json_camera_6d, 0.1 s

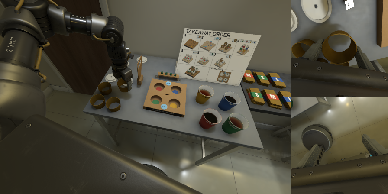R 578 197 250, 0 61 79, 92 31 -24, 110. L -119 -75 666, 0 60 80, 71 57 -43, 79. Base. Head 23 53. Camera 1378, 0 -61 -80
{"right": {"position": [0.578, 0.197, 0.250], "rotation": [0.388, -0.732, 0.559, 0.921, 0.309, -0.236], "gripper": 0.110}, "left": {"position": [-0.119, -0.075, 0.666], "rotation": [0.709, -0.562, 0.425, 0.705, 0.567, -0.426], "gripper": 0.079}, "base": [0.000, 0.000, 0.000], "head": [0.399, 0.919]}

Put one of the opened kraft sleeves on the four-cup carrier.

{"right": {"position": [0.579, 0.197, 0.250], "rotation": [0.388, -0.732, 0.559, 0.921, 0.309, -0.235], "gripper": 0.110}, "left": {"position": [-0.073, -0.067, 0.650], "rotation": [0.710, -0.559, 0.429, 0.704, 0.568, -0.426], "gripper": 0.077}, "base": [0.000, 0.000, 0.000], "head": [0.398, 0.919]}
